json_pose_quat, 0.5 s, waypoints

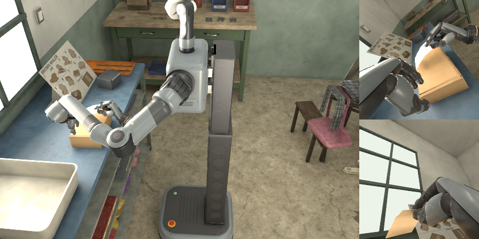R 524 -43 985, 100 1 -7, 7 -53 85, 0, tips 16 40 123, 24 51 125, 6 44 69, -13 41 60. L 581 138 1000, 2 -9 -100, -19 98 -10, 35, tips 17 -21 124, 26 -72 125, 6 -72 125, -15 -73 121. Base. Camera -42 1313 1981, 8 -79 -61, -100 -8 -2
{"right": {"position": [0.524, -0.043, 0.985], "rotation": [0.327, 0.638, 0.358, 0.597], "gripper": 0.000, "thumb": [0.016, 0.040, 0.123], "index": [0.024, 0.051, 0.125], "middle": [0.006, 0.044, 0.069], "ring": [-0.013, 0.041, 0.060]}, "left": {"position": [0.581, 0.138, 1.000], "rotation": [0.007, -0.095, 0.994, -0.047], "gripper": 0.035, "thumb": [0.017, -0.021, 0.124], "index": [0.026, -0.072, 0.125], "middle": [0.006, -0.072, 0.125], "ring": [-0.015, -0.073, 0.121]}, "base": [0.000, 0.000, 0.000]}

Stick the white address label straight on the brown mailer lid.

{"right": {"position": [0.525, -0.043, 0.985], "rotation": [0.327, 0.638, 0.359, 0.597], "thumb": [0.017, 0.043, 0.122], "index": [0.023, 0.048, 0.123], "middle": [0.006, 0.044, 0.068]}, "left": {"position": [0.583, 0.139, 0.999], "gripper": 0.034, "index": [0.026, -0.073, 0.125]}}
